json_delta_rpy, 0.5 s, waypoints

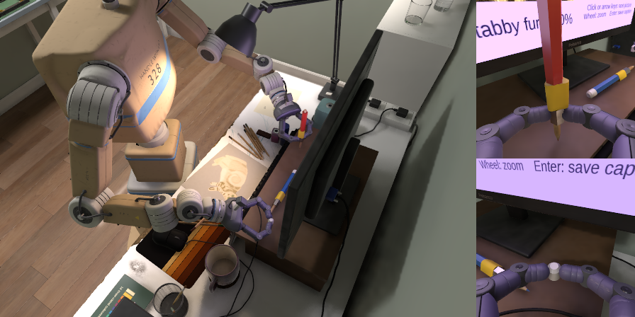R 430 -393 186, 91 2 -40, -1 -100 -8, 9, tips 0 -14 130, 0 11 131. L 537 -102 193, 41 -87 -26, -91 -42 -3, 9, tips 0 14 130, 0 -11 131. Base. Camera 373 -811 1020, -4 61 -79, 100 3 -3

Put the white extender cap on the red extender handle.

{"right": {"position": {"x": 74.4, "y": 164.1, "z": 97.5}, "rotation": {"roll": -2.7, "pitch": -1.0, "yaw": 15.9}, "grip": 0.00, "thumb": {"thumb_x": 0.0, "thumb_y": 5.4, "thumb_z": -3.0}, "index": {"index_x": 0.0, "index_y": -8.2, "index_z": -4.3}}, "left": {"position": {"x": 0.6, "y": 0.4, "z": -1.2}, "rotation": {"roll": 0.0, "pitch": 0.1, "yaw": 0.0}, "grip": 0.00, "thumb": {"thumb_x": 0.0, "thumb_y": -22.4, "thumb_z": -16.5}, "index": {"index_x": 0.0, "index_y": 33.1, "index_z": -32.5}}, "base": {"forward": 0.0, "left": 0.1, "turn_left": 0.0}}
